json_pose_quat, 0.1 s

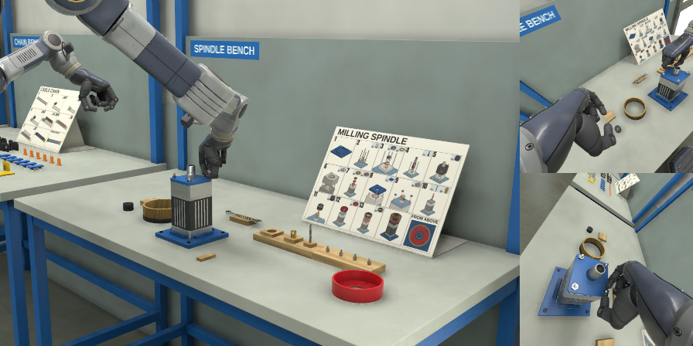R 544 -32 1008, -1 -1 -100, 36 93 -1, 6, tips 18 32 106, 18 63 107, 7 43 73, -10 40 64, -22 40 57. L 463 352 1152, -8 -33 -94, -97 25 -1, 8, tips 18 -30 106, 18 -64 108, 6 -43 74, -10 -40 66, -21 -39 59. Base. Camera -478 -1222 1382, 70 68 -22, 70 -71 1
{"right": {"position": [0.544, -0.032, 1.008], "rotation": [0.003, -0.183, -0.983, 0.007], "gripper": 0.006, "thumb": [0.018, 0.032, 0.106], "index": [0.018, 0.063, 0.107], "middle": [0.007, 0.043, 0.073], "ring": [-0.010, 0.040, 0.064], "little": [-0.022, 0.040, 0.057]}, "left": {"position": [0.463, 0.352, 1.152], "rotation": [0.133, 0.601, -0.780, 0.107], "gripper": 0.008, "thumb": [0.018, -0.030, 0.106], "index": [0.018, -0.064, 0.108], "middle": [0.006, -0.043, 0.074], "ring": [-0.010, -0.040, 0.066], "little": [-0.021, -0.039, 0.059]}, "base": [0.000, 0.000, 0.000]}

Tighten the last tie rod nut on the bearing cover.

{"right": {"position": [0.544, -0.030, 1.009], "rotation": [0.005, 0.013, -1.000, 0.004], "index": [0.019, 0.063, 0.107], "ring": [-0.010, 0.040, 0.065], "little": [-0.022, 0.040, 0.059]}, "left": {"gripper": 0.009, "thumb": [0.018, -0.031, 0.107], "index": [0.017, -0.064, 0.108], "middle": [0.006, -0.044, 0.074], "ring": [-0.010, -0.040, 0.065]}}
